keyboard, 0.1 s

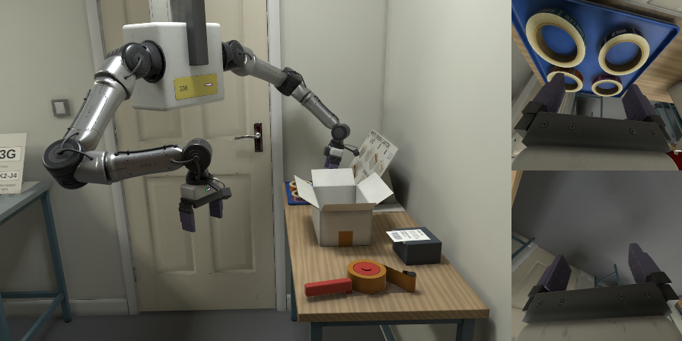R -155 432 1041, 0 100 0, -59 0 -81, 94. L 316 555 1875, -26 97 1, -2 0 -100, 94. Base. Camera 680, -1 28 96, 100 4 0

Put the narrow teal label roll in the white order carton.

L> f13 w4
